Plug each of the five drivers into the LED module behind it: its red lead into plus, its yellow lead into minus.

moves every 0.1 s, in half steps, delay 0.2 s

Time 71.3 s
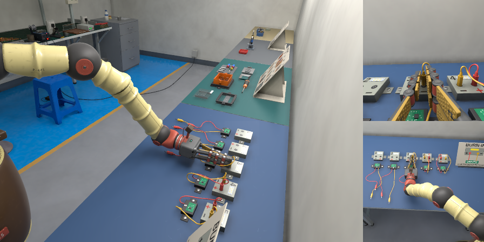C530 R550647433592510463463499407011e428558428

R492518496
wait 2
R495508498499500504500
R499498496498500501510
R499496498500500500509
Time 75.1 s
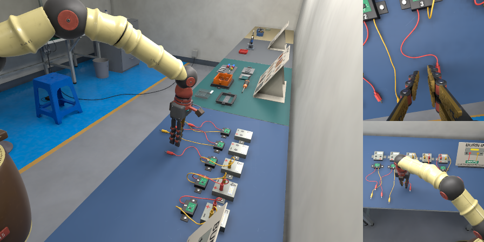C530 R503648464491600504450499414020e424527421

hold
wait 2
R497498497
hold
hold
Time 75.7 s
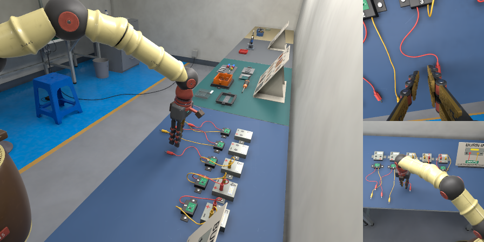C530 R502648464491599505450500414020e425528421

hold
R492500482500496500500
R486506465500490500500
R485512457500486500500
R487514462499484498500
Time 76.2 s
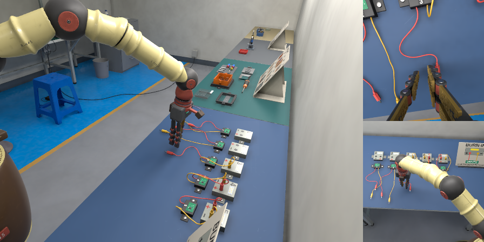C530 R502648464491599505450500413020e425527420

R489520474499486498500
R493520487498492501500
R496516495498496501500
R497508499
